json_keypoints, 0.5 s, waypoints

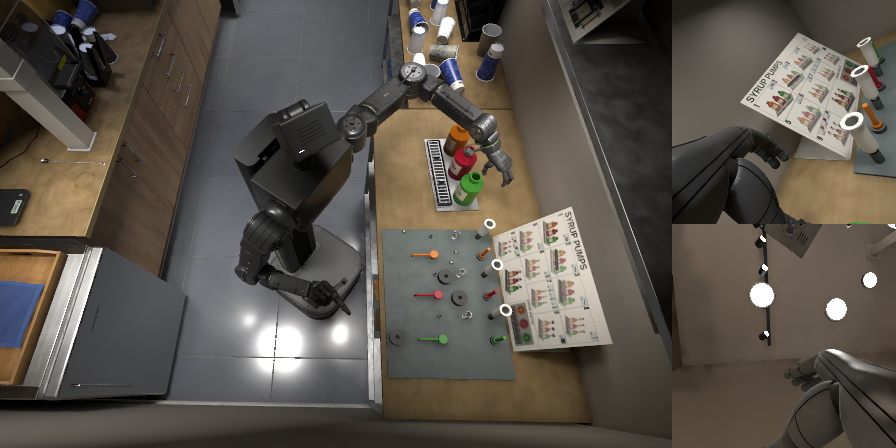R 353 -244 372, 80 -18 57, -57 3 82, 81, tips 13 -10 103, 18 89 104, 3 90 105, -11 90 102, -24 88 86. L 520 459 209, 17 -3 -98, -98 13 -17, 63, tips 12 -2 104, 20 -77 105, 5 -78 105, -8 -34 55, -18 -33 50. Base. Camera 470 -397 1275, -26 33 -91, 81 59 -1
{"right": {"points": [256.2, -222.4, 303.8, 381.5, -245.2, 330.4, 324.0, -242.6, 412.9], "thumb": [12.5, -10.4, 103.3], "index": [17.7, 89.1, 104.2], "middle": [3.3, 89.7, 105.3], "ring": [-10.5, 90.0, 102.2], "little": [-23.7, 87.9, 85.7]}, "left": {"points": [499.7, 463.3, 327.3, 479.8, 464.6, 201.9, 560.8, 453.9, 216.4], "thumb": [12.1, -1.6, 104.1], "index": [19.7, -77.0, 104.9], "middle": [5.1, -77.6, 104.9], "ring": [-8.5, -33.8, 55.3], "little": [-18.0, -32.8, 50.1]}, "base": [0.0, 0.0, 0.000]}

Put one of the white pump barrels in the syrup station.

{"right": {"points": [254.7, -223.1, 304.8, 380.4, -244.8, 330.6, 323.5, -242.6, 413.5], "thumb": [12.5, -10.3, 103.3], "index": [17.8, 89.0, 104.3], "middle": [3.3, 89.6, 105.3], "ring": [-10.6, 89.9, 102.2], "little": [-23.7, 87.8, 85.8]}, "left": {"points": [548.0, 441.6, 310.2, 523.7, 441.2, 185.5, 605.9, 441.1, 197.2], "thumb": [12.2, -2.4, 104.1], "index": [19.9, -76.9, 104.9], "middle": [5.1, -77.5, 104.7], "ring": [-8.6, -33.9, 54.5], "little": [-17.7, -32.9, 49.4]}, "base": [0.0, 0.4, 0.001]}
